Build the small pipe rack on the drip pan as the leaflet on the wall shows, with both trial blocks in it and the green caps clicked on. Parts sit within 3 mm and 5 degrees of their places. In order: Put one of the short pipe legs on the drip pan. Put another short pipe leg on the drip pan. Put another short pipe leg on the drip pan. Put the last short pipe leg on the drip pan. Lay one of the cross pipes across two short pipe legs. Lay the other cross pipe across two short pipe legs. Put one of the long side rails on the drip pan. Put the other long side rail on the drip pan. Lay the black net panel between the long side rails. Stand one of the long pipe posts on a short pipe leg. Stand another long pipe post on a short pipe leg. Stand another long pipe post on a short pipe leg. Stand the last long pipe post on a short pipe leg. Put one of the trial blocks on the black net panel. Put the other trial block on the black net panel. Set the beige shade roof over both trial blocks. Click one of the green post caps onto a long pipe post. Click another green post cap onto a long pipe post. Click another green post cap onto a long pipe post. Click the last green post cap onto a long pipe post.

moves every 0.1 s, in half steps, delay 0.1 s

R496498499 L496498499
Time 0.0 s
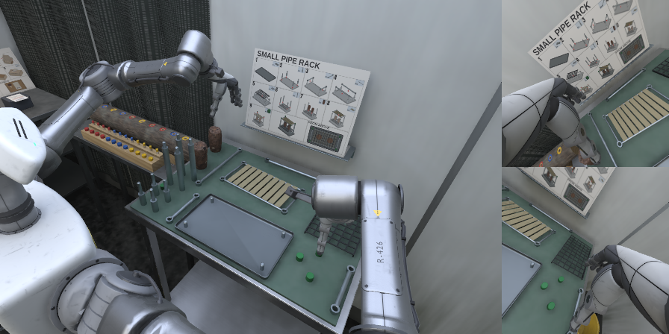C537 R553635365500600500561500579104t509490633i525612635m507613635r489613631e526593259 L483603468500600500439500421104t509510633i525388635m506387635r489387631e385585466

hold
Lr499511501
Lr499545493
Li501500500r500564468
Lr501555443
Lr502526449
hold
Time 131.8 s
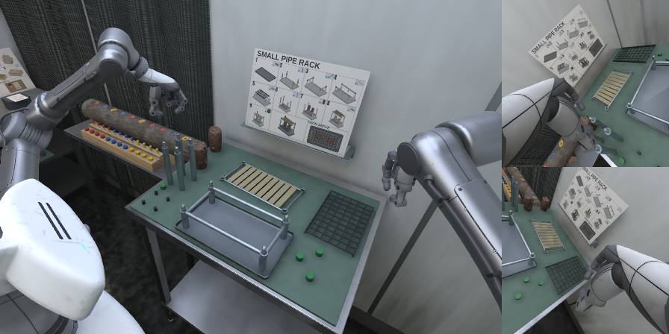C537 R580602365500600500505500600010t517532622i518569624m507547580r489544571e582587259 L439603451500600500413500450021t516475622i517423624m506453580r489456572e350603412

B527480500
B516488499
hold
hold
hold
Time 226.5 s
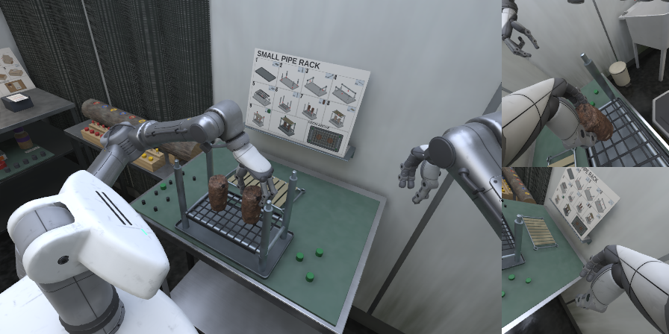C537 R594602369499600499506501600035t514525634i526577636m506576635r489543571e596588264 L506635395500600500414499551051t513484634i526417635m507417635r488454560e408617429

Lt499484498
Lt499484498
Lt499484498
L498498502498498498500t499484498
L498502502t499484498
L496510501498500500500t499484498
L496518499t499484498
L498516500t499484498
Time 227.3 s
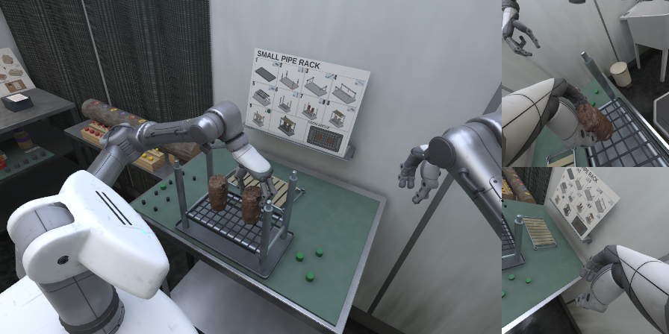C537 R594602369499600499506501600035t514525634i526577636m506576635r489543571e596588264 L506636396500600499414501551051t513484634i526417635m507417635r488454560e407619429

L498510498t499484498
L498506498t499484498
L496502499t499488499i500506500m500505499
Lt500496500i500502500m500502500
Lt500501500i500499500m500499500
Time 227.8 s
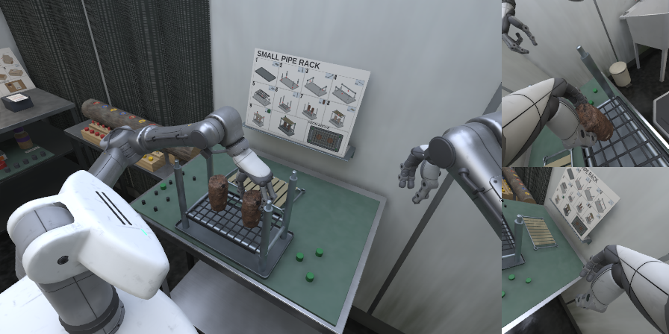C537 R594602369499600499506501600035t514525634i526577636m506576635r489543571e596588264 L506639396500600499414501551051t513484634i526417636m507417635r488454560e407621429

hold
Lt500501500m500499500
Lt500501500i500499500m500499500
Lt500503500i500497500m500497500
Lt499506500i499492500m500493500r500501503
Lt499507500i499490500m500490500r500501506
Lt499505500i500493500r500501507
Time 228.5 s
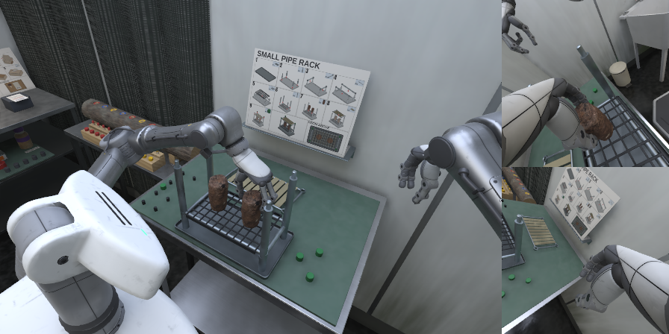C537 R594602369499600499506501600035t514525634i526577636m506576635r489543571e596588264 L506639396500600499414501551060t512489634i526412636m507413636r488454560e406621429

Lt500502500r501501506
Lr501501505
Lr501501504
hold
hold
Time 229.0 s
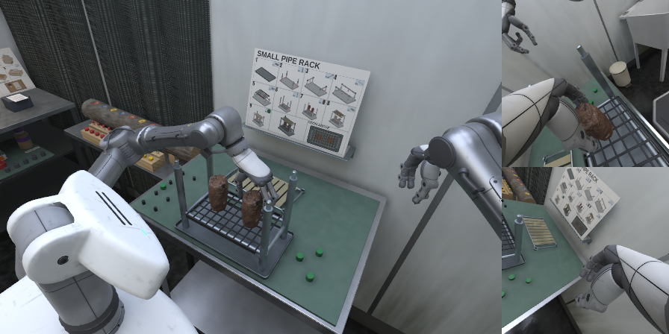C537 R594602369499600499506501600035t514525634i526577636m506576635r489543571e596588264 L506639396500600499414501551072t511493634i526405636m507405636r490456571e406621429

hold
L498496500
hold
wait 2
L497476497
L497454497
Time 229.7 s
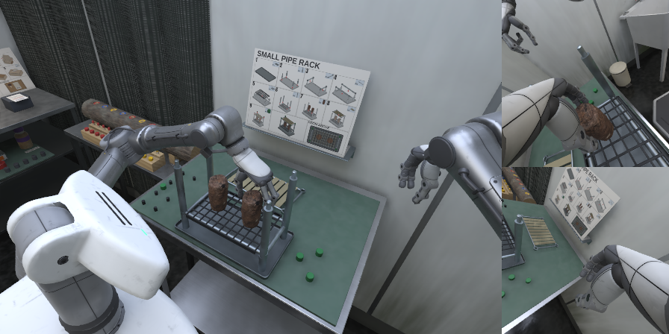C537 R594602369499600499506501600035t514525634i526577636m506576635r489543571e596588264 L506639396500600499414501551072t511493634i526405636m507405636r490456571e407620429

L496444499
L496450499
L496476499
L498504500
L498512500
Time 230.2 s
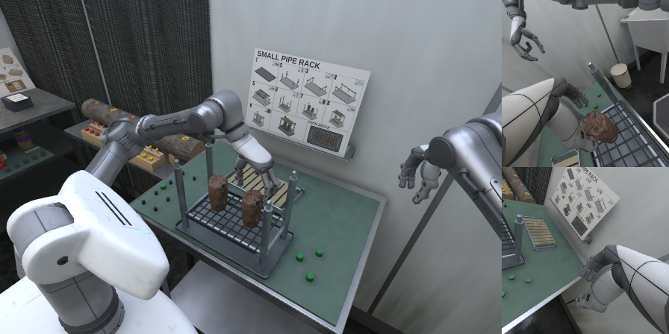C537 R594602369499600499506501600035t514525634i526577636m506576635r489543571e596588264 L506629396500600499414501551072t511493634i526405636m507405636r490456571e408614429

hold
hold
hold
Li499499500m500501500
Lt499504500i497495500m499514496
Lt498510500i494489500m498537478
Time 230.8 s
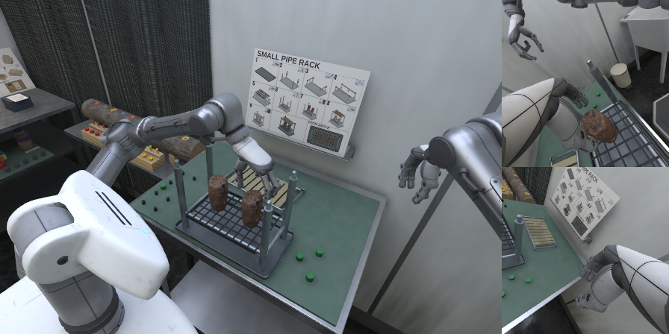C537 R594602369499600499506501600035t514525634i526577636m506576635r489543571e596588264 L506630396500600499414501551072t511493634i526405636m507405636r490456571e408615429

Lt498514499i493485499m499543459
Lt498513499i493488499m501532455
hold
hold
Lm501501494
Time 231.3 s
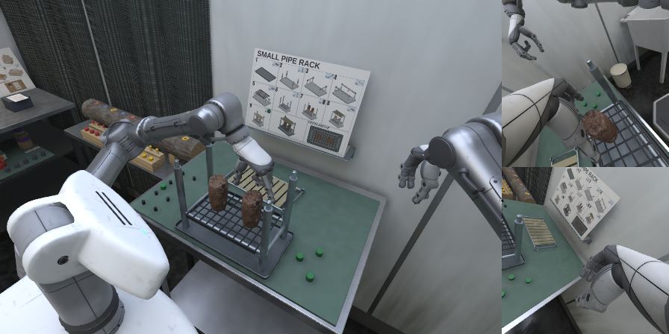C537 R594602369499600499506501600035t514525634i526577636m506576635r489543571e596588264 L506630396500600499414501551073t509510633i517388634m506453588r490456571e408615429

Lm500499495
Rt500499500i500501500m500499500 Lm500499496
Rt498492502i498510502m500491496
Rt497481502i497523502m499474475
Rt495471500i493529500m500474458
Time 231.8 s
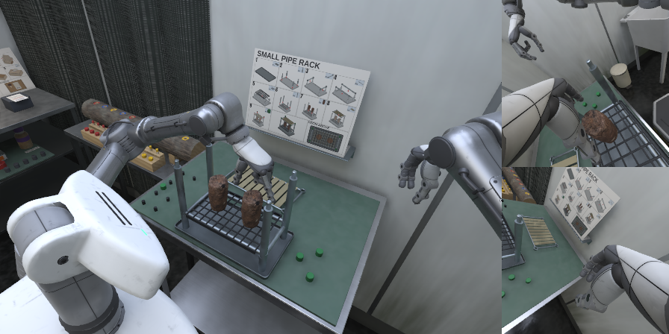C537 R594602369499600499506501600037t514524634i525579636m506574634r489543571e596588264 L506630396500600499414501551073t509510633i516389635m507453580r490456571e408615429

Rt496476498i494524497m500483457
Rt498482497i494514496m501497473
Rm501498489
Rm501499493
hold
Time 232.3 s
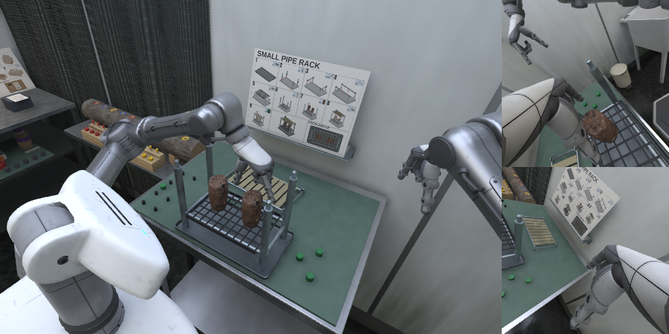C537 R594602369499600499506501600070t509493634i518608636m506548585r489543571e596588264 L506630396500600499414501551073t509510633i516389635m507453580r490456571e408615429

R491504504500496498500t501505501i500499500m500500497 L493494511500498498500t501494501i500504501
R483512512500488498500t501508501i499495500 L491488531500492498500t501491501i500507501
R472524524500478500500t502511501i500493500 L487488558500486500500t502489500i500509500
R463536535500470500500t502510500i500495499 L483494582500482500500t502490500i500506499
R460542542500466500500t501509499i500497498 L480506596500478500500t502490498
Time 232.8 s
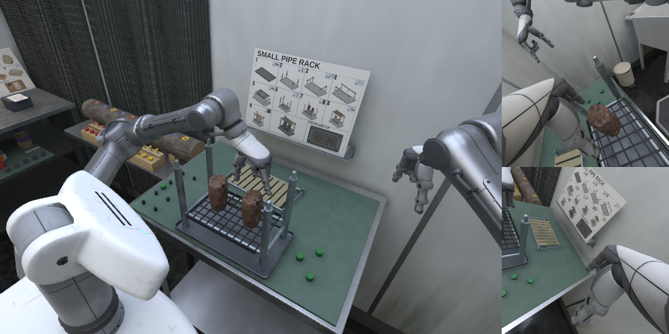C537 R592605372500600499497501600060t510498634i516601637m507547580r489543571e597589267 L505628402501600499411501546060t510501634i516398637m507453580r490456571e405614429

R458544542500464500500t502509497i500496499 L479518600500476500500t502490495i500505499
R456544541502462500500t502509493i500493496 L479526600502476500500t502490492i500507496
R458544542502464500500t503510490i500490493 L480526598502478500500t503490490i500510493
R458544540500464500500t503510491i500490490 L480526596502478500500t502490493i500510490
R458544542500464500500t502510494i500491491 L480526596502476500500t502490496i500510491
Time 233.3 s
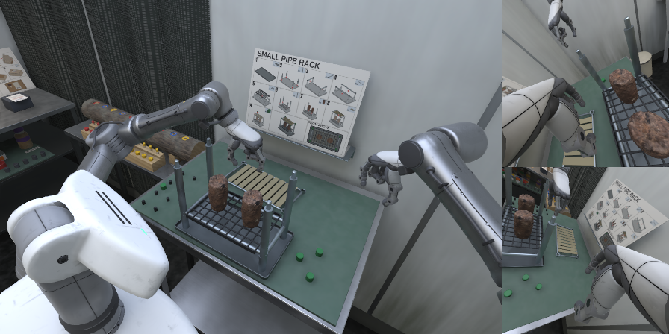C537 R582616383500600500467500594041t513512630i517592634m507547580r489543571e599596279 L501632427501600499404501529040t513486628i516408634m507453580r490456571e397617429

R458544542500464500500t502509498i501491495 L480528598502476500500t501492499i500510495
R458542542500464500500i500496498 L480528598502476498500i500504498e494506501
R458544540502462500500i500497500 L483536594502478498500i500504500
R458544540502464500500t500500501e487524565 L482546588504478501500t499505503
R458542540500464500500t498494503i500495499m500500499e482524568 L486558581504480501500i501505499m500500499r500500499
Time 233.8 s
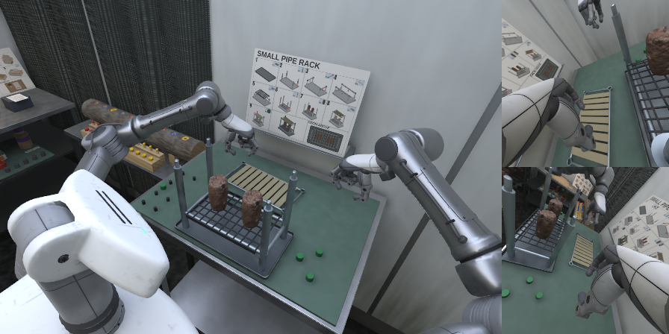C537 R570630395501600500434501575022t516525622i517579624m507547580r489543571e598604295 L496641456501600498400501505021t516474622i517421624m507453580r490456571e394620429

R458542540500464500500t499493500i500498500m499500500 L487568573502482500500t499505499i500502500m500501500r500501500
R458544542500464500500t500498499i500497500m499500500 L488574569502484498500t500500497
R460544542500464500500i500499500m500500501 L489576567502486500500r500500501
R460544540500464500500t500503499m501500500 L488570561502488500500t501496499
R459544538502464500500t501505500 L490562553502492498500t500498500i500502500m500499500
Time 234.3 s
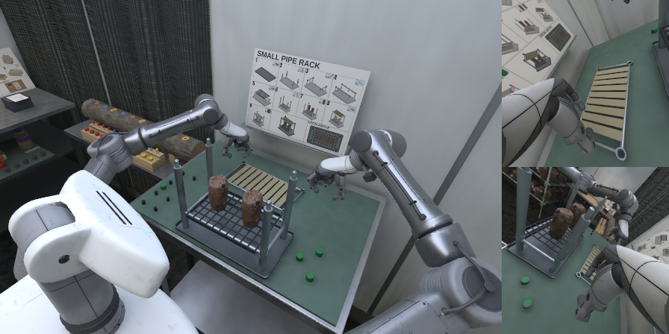C537 R559642407500600500413500549024t515521623i517576624m506547580r489543571e592611313 L492660477500600499401500489024t515479622i517424624m507454580r490457571e396628429

R459544538502464498500t501505499i501495499m500500499r500500499 L493548537t500495499i501506498m500499498r500500498
R458542540500464498500t500501500i500500501m499500500r501500500 L498532518502498500500t500498500i500501500m500499500r499500500
R458542540500464500500t500501499i500501500 L499516504t500498500i500501500
R460544540500464500500m500500501r500500501e439514580 L500504498i499497501m500500501r500500501
R460544540500464498500t500501500 Li500498500
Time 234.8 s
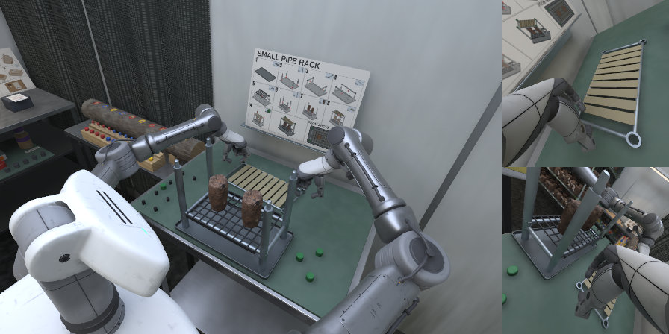C537 R548655419500600500401500516019t516525622i517574624m506547580r490543571e581618333 L491672486500600499401500485019t516475622i517427623m507453580r489457571e399634428

R461540538502464498500
R461542536502470500500
R461542538500480498500
R469536530500488498500
R480526516
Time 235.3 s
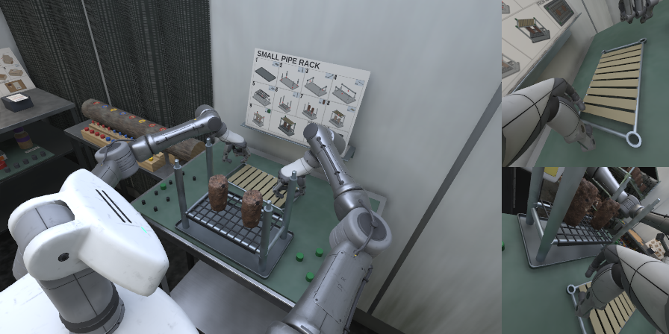C537 R538667431500600500401500487019t516526622i517575623m507547581r489543572e561621351 L491672486500600500401500485019t516474622i517425623m507453580r489456571e399633428

R493514505
hold
hold
hold
hold
